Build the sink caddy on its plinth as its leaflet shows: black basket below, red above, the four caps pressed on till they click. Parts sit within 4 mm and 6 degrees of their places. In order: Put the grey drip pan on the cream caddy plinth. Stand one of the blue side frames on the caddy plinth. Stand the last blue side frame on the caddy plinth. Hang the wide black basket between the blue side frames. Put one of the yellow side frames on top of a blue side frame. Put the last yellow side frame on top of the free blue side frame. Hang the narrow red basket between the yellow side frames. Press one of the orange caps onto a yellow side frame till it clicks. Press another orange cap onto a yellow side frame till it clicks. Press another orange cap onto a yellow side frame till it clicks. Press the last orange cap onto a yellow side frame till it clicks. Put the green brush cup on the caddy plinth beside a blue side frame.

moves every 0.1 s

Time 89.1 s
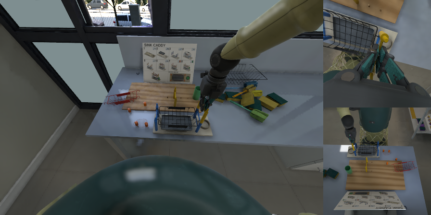C549 R550595338501600500600499496004e582450262

hold
hold
hold
R499500500500501500524
hold
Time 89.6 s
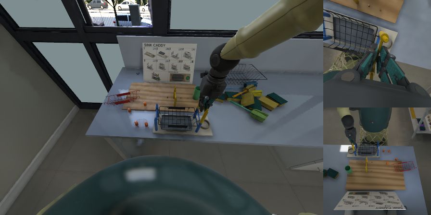C549 R550595338501600500600499495019e582450263

hold
hold
hold
hold
R500491500
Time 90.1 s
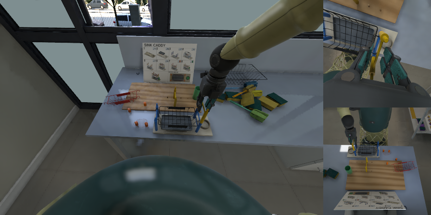C549 R550595338501600500600499495030e582450263

R500481500
R499470500e513497478
R498464501e536505480
R497471506e541510492
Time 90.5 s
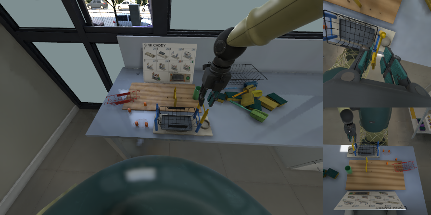C549 R550583338501600500600499495030e590449254

R495485512e521508506
R488495521
R482499526
R483502526
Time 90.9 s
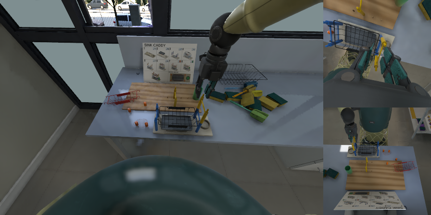C549 R545579346501600500600499495030e593452260

R485504525
R481511530
R476519537
R475527540
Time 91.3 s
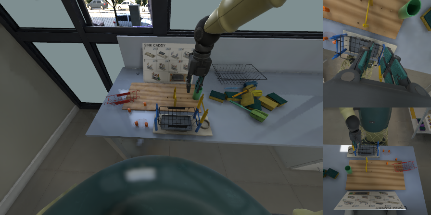C549 R537584359501600499600499495030e584455276

R477531538501499501500e481519549
R478533536e482521548
R479535535e479523546
R480537531e479523541
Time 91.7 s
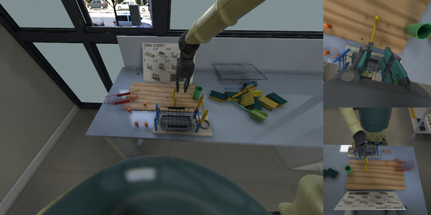C549 R526598375500600499600500496030e574464297

R484537524
R491530514
R497522506
R500512501
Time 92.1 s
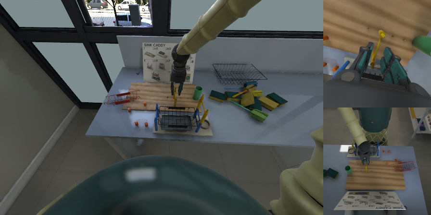C549 R522612383500600500600500496030e568471309

R500504500
R500500500
hold
hold
R500507499
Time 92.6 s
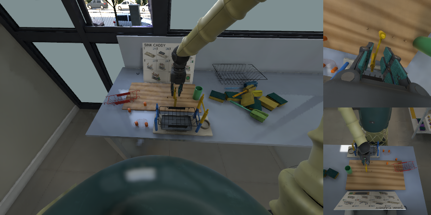C549 R522613383500600500600500496030e567471309

R499515499
R499519500
R500517500
R500509499
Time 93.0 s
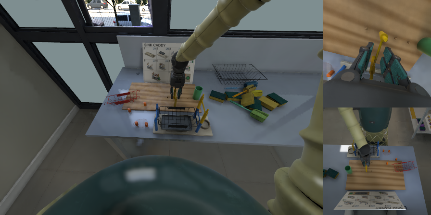C549 R522620383500600500600500496030e565474313

R500503499
hold
R500500500500500500470
hold
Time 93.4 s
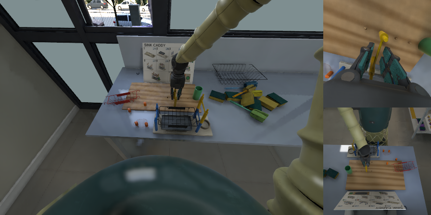C549 R522621382500600500600500496018e565475313

hold
hold
hold
hold
R499492500
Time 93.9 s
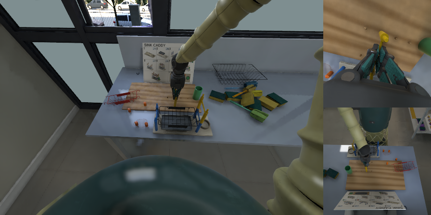C549 R522621383500600500600500496004e565475313

R499482499e507493491
R496469494
R492462488
R491466486
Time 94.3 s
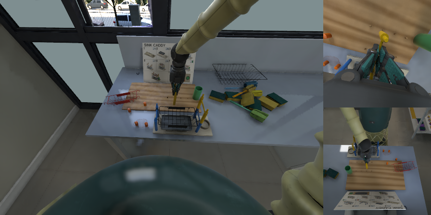C549 R519607379500600501600500496004e567469306

R490474487
R489476485
R486474479
R480474472e498485475
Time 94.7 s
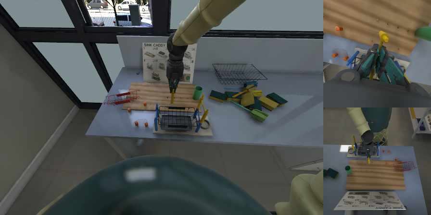C549 R514596371500600501600500496004e566462296

R478477469
R481484473
R484490478
R482492475
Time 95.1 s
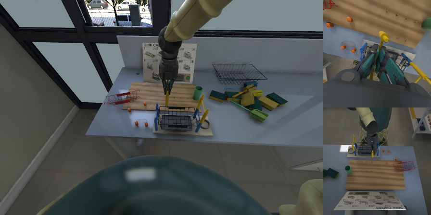C549 R506589359500600501600500496004e563456286

R479490469
R478490467
R479492470
R483496475e495495489
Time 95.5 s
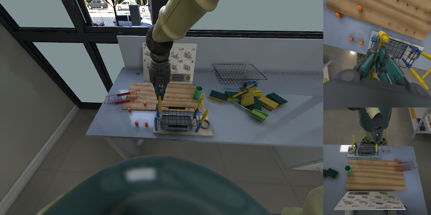C549 R497586346500600501600500496004e558452276

R485500478e497497493
R490504485e495499497
R494507491e494500501
R497505496e497501503
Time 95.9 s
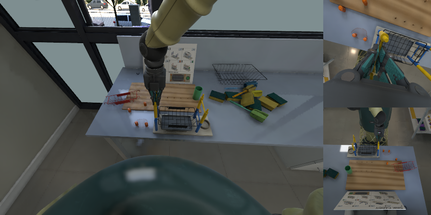C549 R493588340500600500600500496004e556451274

R499502499e499501502
Re500501501
hold
hold
R499500501
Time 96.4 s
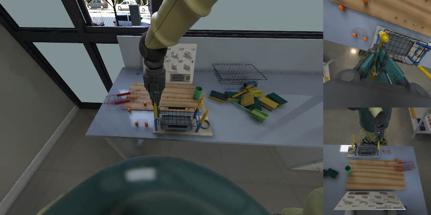C549 R493588340500600500600500496004e556451275

R498502501499500499500
R498504501
R499505501
R500505500
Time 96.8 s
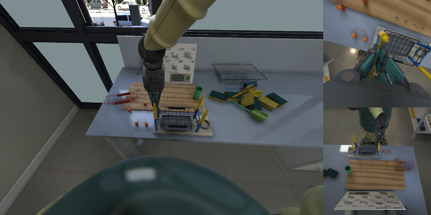C549 R492590340501600499600499496004e554452276

R501505499
R500506500
R500506500
R500505500
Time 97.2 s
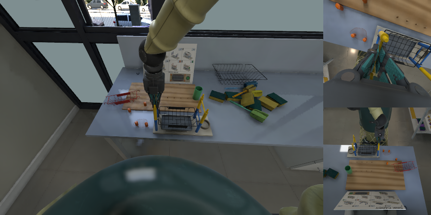C549 R492592340501600499600499496004e553452278

R500505500
R500506500
R500506500
R500505500
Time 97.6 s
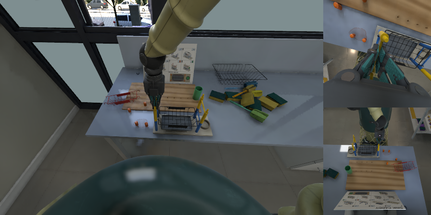C549 R492595340501600499600499496004e552453279

R500505500
R500505500
R500500500
R500499500
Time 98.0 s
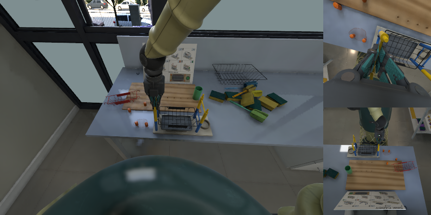C549 R492595340501600500600499496004e551453279

hold
hold
hold
hold
R500500500500499500524
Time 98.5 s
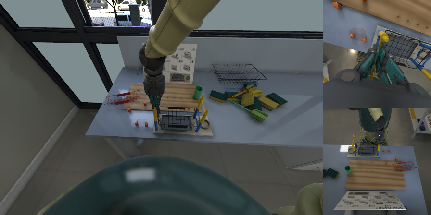C549 R492595340501600499600499497004e551453279

hold
hold
hold
hold
hold
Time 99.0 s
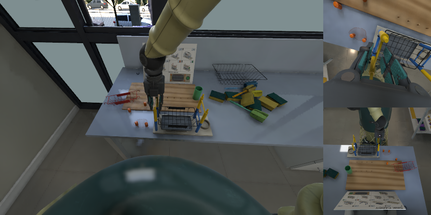C549 R492595340501600499600499497030e551453279

R500491500
R499481500
R498470500500499500500
R496464502500497500540e521496489
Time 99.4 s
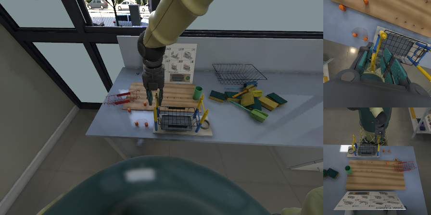C549 R492585340501600500600499498030e554451275

R490471507500492500540e520502503
R485485513499487500540
R480495516498484500540
R479500516499484500531
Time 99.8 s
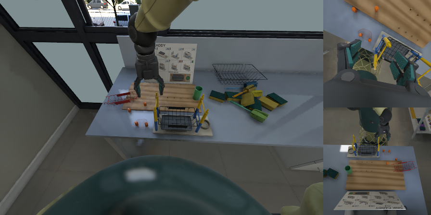C549 R485579345501600498598499518096e560453280

R482501513499485500500
R484502511499487500500
R484506512499487501500
R483509513499486501500
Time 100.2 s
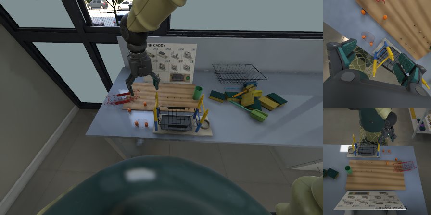C549 R478581351501600497592500539103e558458290

R481512514499485500500
R479514516500483500500
R477516517500482500500e490521532
R477517517499481500500
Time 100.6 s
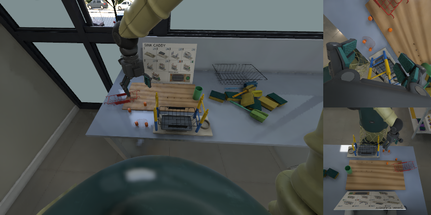C549 R468587358503600496579500562104e553466303

R478518517499481500500
R477518517499482500500
R476517517499482500500
R477518517500481499500
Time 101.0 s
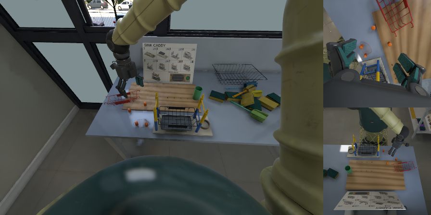C549 R458595366505600495558501581104e547477316

R478518517500481499500
R477517517500482500500
R477517518500482500500
R478518517500481499500e483528521
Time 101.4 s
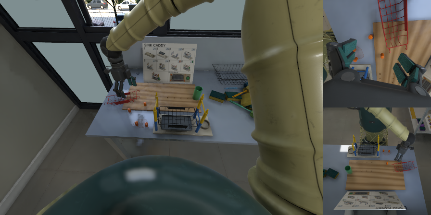C549 R448603373508600496533502595103e538488325

R477518517500481499500
R477518517500482499500
R477518517500482499500
R477518517500481499500
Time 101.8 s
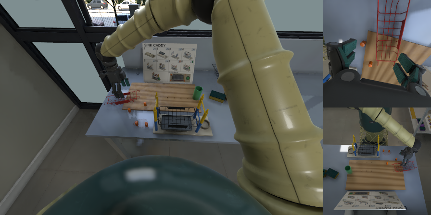C549 R438611381511599497504503600103e530500333

R478520517500481500500
R480522516501483500500
R486521511501489500500e487523509
R493518505501495500500e497520510
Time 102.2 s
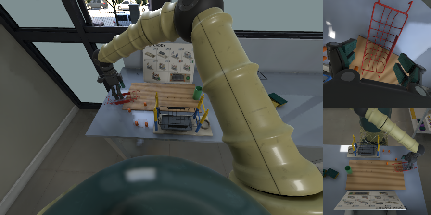C549 R430620386512599499483503599103e522512338

R499511501501498500500e502512507
hold
hold
hold
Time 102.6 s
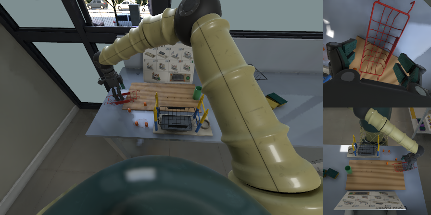C549 R430621387513599500482502598104e522515340

hold
R499505501499501500500
R498510502
R498517502499500501500
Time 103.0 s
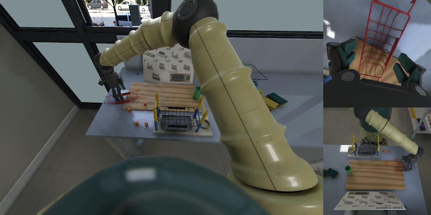C549 R430624387513599499483503598103e521517340

R500520501499500501500e504518510
R501518500e507521512
R501513500e506516509
R501506499
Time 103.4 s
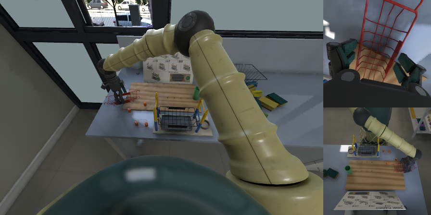C549 R430632387512599498483504598103e523525344

R500501499
R500500500
R500500500500500500472
hold
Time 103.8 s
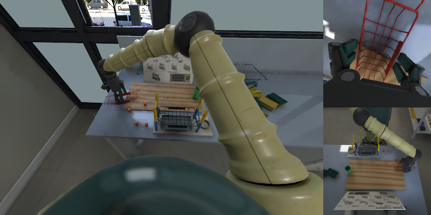C549 R430632387512599498483504598093e524525345

hold
hold
R500500500
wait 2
R501491499
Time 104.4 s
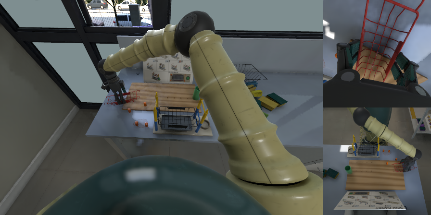C549 R430632387512599498483504598087e524525345

R504481498
R513469493500501500500
R522460488500502501500e529470493
R529457484500502501500e538467491
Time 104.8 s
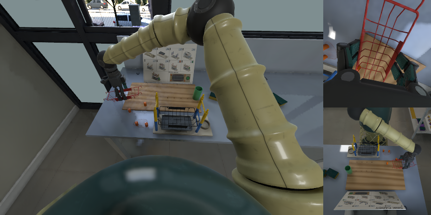C549 R437617384510599499485503599087e531515342

R533458483499502501500
R533458482499502501500
R533458481499502501500
R534458482499503501500e540471483
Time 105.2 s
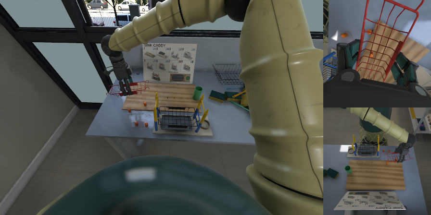C549 R451599376508600499488502599087e548500336

R534459482e541475482
R535460481500502500500e540475480
R536463480500503501500
R536469480
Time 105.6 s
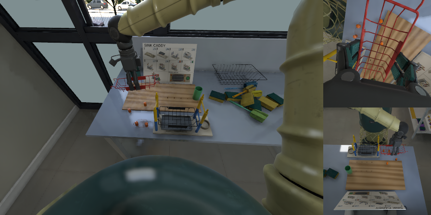C549 R467583368506600499492501600087e567488327

R535477482499502501500
R529487484e531491484
R524494486500502500500e526496488
R525497487500502500500
